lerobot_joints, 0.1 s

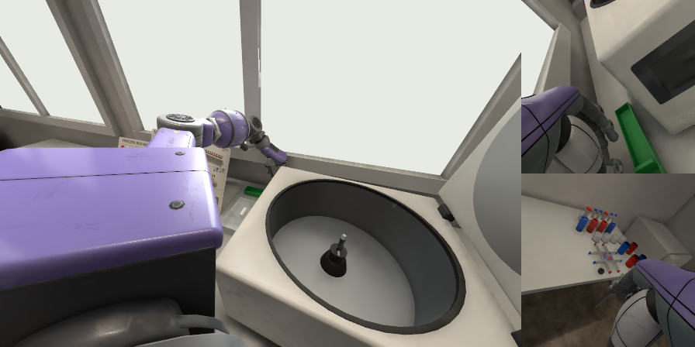R joints 47 76 34 131 89 -108 35, 358 -352 1114, 0 0 -100, 100 0 0, 96, tips 15 -12 123, 21 106 124, 4 106 125, -13 107 122. L joints 112 92 -95 59 133 -63 -84, 401 632 889, 7 10 -99, -81 58 0, 20, tips 15 -29 124, 24 -65 126, 7 -64 125, -10 -40 66. Torso joints 379. Base. Head 70 32. Camera 133 84 1280, 29 79 -53, 94 -34 0
{"right_j1.pos": 46.8, "right_j2.pos": 76.2, "right_j3.pos": 34.1, "right_j4.pos": 131.5, "right_j5.pos": 88.8, "right_j6.pos": -108.3, "right_j7.pos": 34.9, "right_grip.pos": 100, "right_thumb_x.pos": 14.9, "right_thumb_y.pos": -12.1, "right_thumb_z.pos": 123.1, "right_index_x.pos": 21.1, "right_index_y.pos": 105.7, "right_index_z.pos": 124.2, "right_middle_x.pos": 4.0, "right_middle_y.pos": 106.3, "right_middle_z.pos": 125.3, "right_ring_x.pos": -12.5, "right_ring_y.pos": 106.7, "right_ring_z.pos": 121.6, "left_j1.pos": 111.7, "left_j2.pos": 92.2, "left_j3.pos": -94.8, "left_j4.pos": 59.3, "left_j5.pos": 133.3, "left_j6.pos": -63.2, "left_j7.pos": -83.9, "left_grip.pos": 21, "left_thumb_x.pos": 15.1, "left_thumb_y.pos": -29.3, "left_thumb_z.pos": 124.3, "left_index_x.pos": 23.9, "left_index_y.pos": -64.8, "left_index_z.pos": 125.5, "left_middle_x.pos": 6.5, "left_middle_y.pos": -64.4, "left_middle_z.pos": 125.3, "left_ring_x.pos": -9.8, "left_ring_y.pos": -40.3, "left_ring_z.pos": 65.9, "t1.pos": 379.4, "forward.pos": 0.0, "left.pos": 0.0, "turn_left.pos": 0.0, "pan.pos": 69.9, "tilt.pos": 32.2}

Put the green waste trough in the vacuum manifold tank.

{"right_j1.pos": 46.7, "right_j2.pos": 76.2, "right_j3.pos": 34.0, "right_j4.pos": 131.5, "right_j5.pos": 88.8, "right_j6.pos": -108.3, "right_j7.pos": 34.9, "right_grip.pos": 100, "right_thumb_x.pos": 14.9, "right_thumb_y.pos": -12.0, "right_thumb_z.pos": 123.1, "right_index_x.pos": 21.1, "right_index_y.pos": 105.6, "right_index_z.pos": 124.3, "right_middle_x.pos": 3.9, "right_middle_y.pos": 106.3, "right_middle_z.pos": 125.3, "right_ring_x.pos": -12.6, "right_ring_y.pos": 106.7, "right_ring_z.pos": 121.6, "left_j1.pos": 108.2, "left_j2.pos": 90.5, "left_j3.pos": -97.8, "left_j4.pos": 57.6, "left_j5.pos": 139.2, "left_j6.pos": -59.5, "left_j7.pos": -88.5, "left_grip.pos": 21, "left_thumb_x.pos": 15.2, "left_thumb_y.pos": -29.4, "left_thumb_z.pos": 124.3, "left_index_x.pos": 23.8, "left_index_y.pos": -64.4, "left_index_z.pos": 125.1, "left_middle_x.pos": 6.8, "left_middle_y.pos": -64.0, "left_middle_z.pos": 125.5, "left_ring_x.pos": -9.9, "left_ring_y.pos": -39.9, "left_ring_z.pos": 66.0, "t1.pos": 379.4, "forward.pos": -0.3, "left.pos": 0.0, "turn_left.pos": 0.0, "pan.pos": 69.9, "tilt.pos": 32.3}
